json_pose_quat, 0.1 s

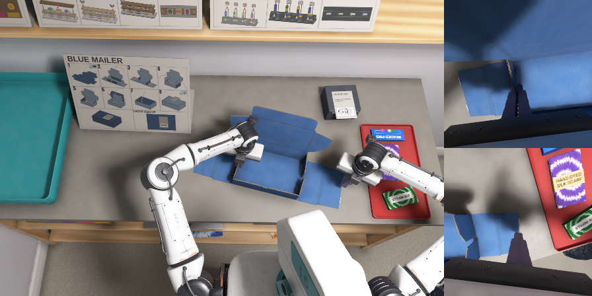R 425 -233 861, 0 1 -100, -44 -90 -1, 0. L 498 130 815, 1 2 -100, -20 -98 -3, 3. Base. Camera 8 183 2127, 39 1 -92, 4 -100 1
{"right": {"position": [0.425, -0.233, 0.861], "rotation": [0.003, -0.974, 0.226, 0.000], "gripper": 0.000}, "left": {"position": [0.498, 0.130, 0.815], "rotation": [0.013, -0.995, 0.103, -0.003], "gripper": 0.003}, "base": [0.000, 0.000, 0.000]}

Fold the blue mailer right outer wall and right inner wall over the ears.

{"right": {"position": [0.423, -0.252, 0.836], "rotation": [0.000, -0.994, 0.113, -0.001]}, "left": {"position": [0.499, 0.135, 0.801], "rotation": [0.041, -0.994, 0.104, -0.001], "gripper": 0.000}}
